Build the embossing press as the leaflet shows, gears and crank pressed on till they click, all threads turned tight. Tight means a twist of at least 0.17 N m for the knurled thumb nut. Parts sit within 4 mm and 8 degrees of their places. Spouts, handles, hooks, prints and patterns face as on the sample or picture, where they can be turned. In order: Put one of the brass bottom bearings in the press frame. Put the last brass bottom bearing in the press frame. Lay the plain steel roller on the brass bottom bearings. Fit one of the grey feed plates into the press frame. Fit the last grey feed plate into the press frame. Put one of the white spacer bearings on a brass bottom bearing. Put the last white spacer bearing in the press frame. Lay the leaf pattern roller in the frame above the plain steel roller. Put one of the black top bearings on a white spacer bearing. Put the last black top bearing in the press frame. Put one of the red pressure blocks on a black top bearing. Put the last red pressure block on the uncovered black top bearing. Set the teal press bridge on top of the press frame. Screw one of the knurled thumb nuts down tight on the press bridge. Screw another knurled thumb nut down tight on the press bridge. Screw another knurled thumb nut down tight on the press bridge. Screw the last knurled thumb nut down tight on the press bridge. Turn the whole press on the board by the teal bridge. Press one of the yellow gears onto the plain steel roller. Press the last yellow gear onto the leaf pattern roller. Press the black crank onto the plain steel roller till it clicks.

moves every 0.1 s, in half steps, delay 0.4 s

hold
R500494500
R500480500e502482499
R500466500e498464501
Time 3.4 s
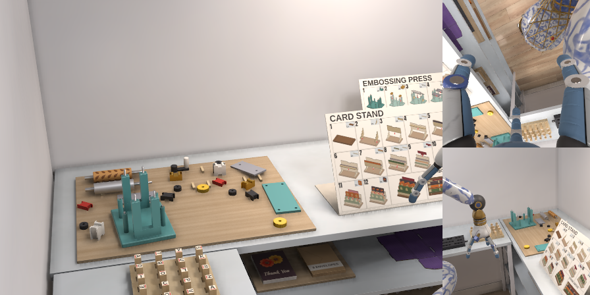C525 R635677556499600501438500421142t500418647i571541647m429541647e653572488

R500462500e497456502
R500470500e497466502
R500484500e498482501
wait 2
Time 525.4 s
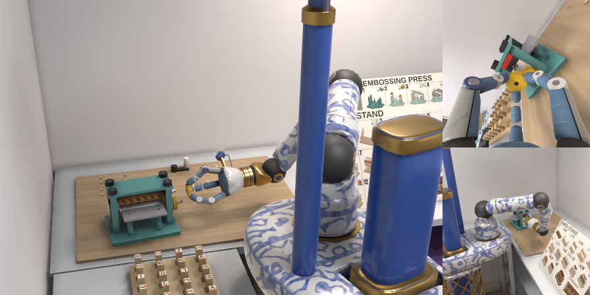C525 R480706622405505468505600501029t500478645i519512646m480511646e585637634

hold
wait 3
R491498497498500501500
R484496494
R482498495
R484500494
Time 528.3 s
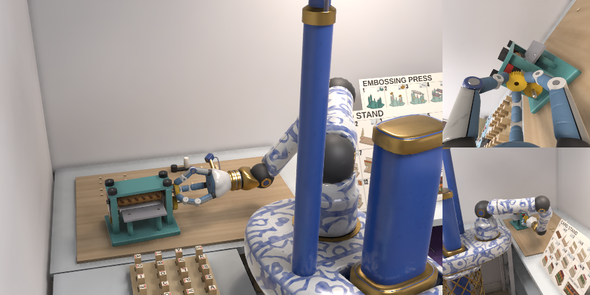C525 R472706620405500469501600500029t500478645i520512646m480512646e582641635

R491500497
R491500497
hold
hold
hold
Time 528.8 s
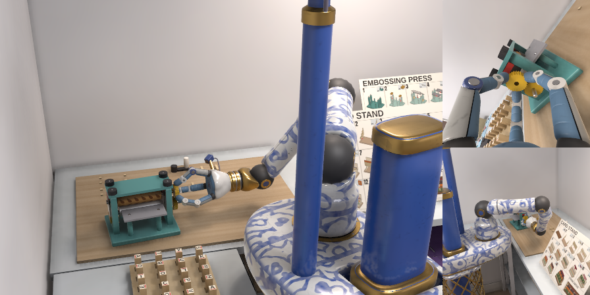C525 R472706619405500469500600500029t500478645i520512646m481512646e582642635

Rt500491499i498498497m502499497
Rt500484499i509505499m491505499
Rt500485499i507505498m492505498
R500498500t500489500i508508499m491507499
Rt500501501i505504501m494504501
Rt500506502i502501502m498501502
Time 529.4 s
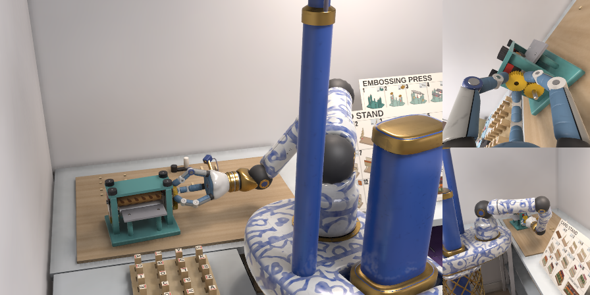C525 R471706619405500469500600499031t500476645i521511646m481511646e581642635

Ri499499502m501499502
hold
Rm501498501
hold
hold
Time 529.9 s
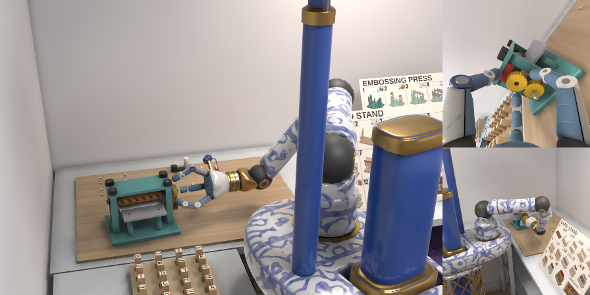C525 R471706619405500469500600499054t500465645i530518645m470518645e581642635

hold
R509500503
R519500506
R515498504
hold
R500500500
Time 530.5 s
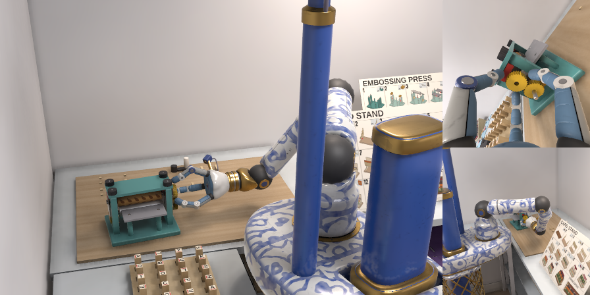C525 R471706619405500469500600499049t500468646i528517646m472516647e581642635

hold
Rt500505501i497498501m504498501
Rt500504502
Rt500504502i497498501
Rt500505502i497498501m504498501
Ri497498501m504498501
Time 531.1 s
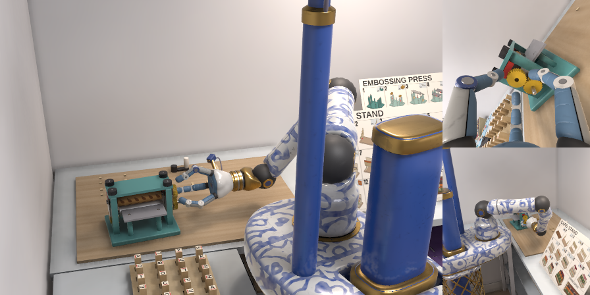C525 R474706620405500469500600499049t500468646i528516646m472516647e583641635

Rt500505501i497498501
Rt500507500i497498501m504498501
Rt500508499i496498501m504498501
Rt500509498i496498501
Rt500511496i496498500m505497499
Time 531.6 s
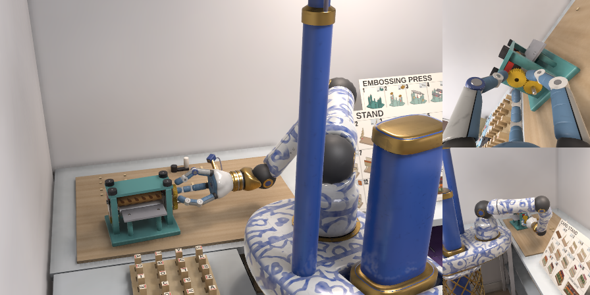C525 R473706620405500469500600499036t500475649i524514648m477513648e583641635

Rt500512496i495497500m506497499
Rt500510497i494497499m506497499
Rt500510496i494496498m506496498
Rt500511495i493495497m507496497
R494502499t500513494
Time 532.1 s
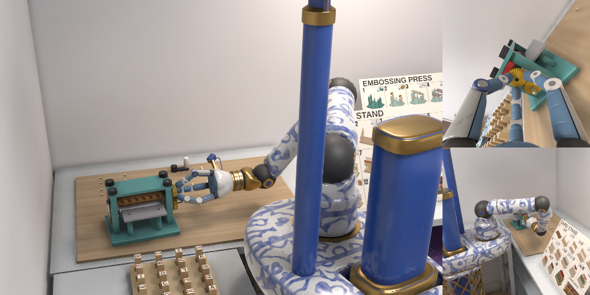C525 R474706620405500469500600499022t500485648i519511649m483510649e583641635

R491502497
R489504495t500514493
R487506495
R484506494
R481508494
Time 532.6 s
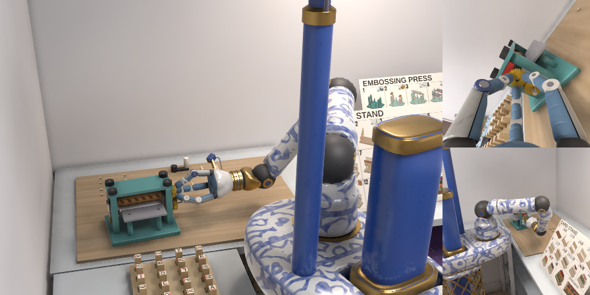C525 R473706620405500469500600499020t500486648i516511649m483510650e583641635

R480510492
R477510492t500513494
R474510491
R473512489m505500499
R472512490
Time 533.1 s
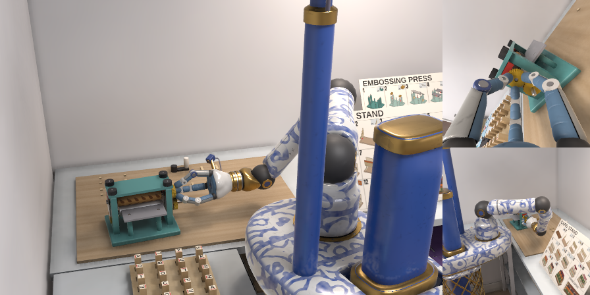C525 R473706620405500469500600500020t500484649i516509649m482508649e582642635

R470512489i496499499
R468510488
R465510488
hold
R464510486
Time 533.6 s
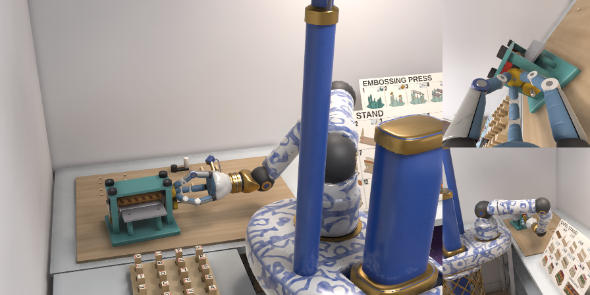C525 R472707620405498469498600499021t500482649i516507648m481505648e582644636

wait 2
R492502498500500500500
hold
R491504497501500497500
hold
Ri498499499
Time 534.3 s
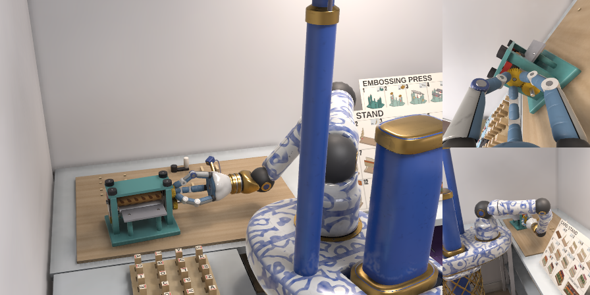C525 R472707620405498469498600499021t500481649i516506648m481504648e581644636

R491504497
Rm503500499
R494502499
R496502498
R497500499
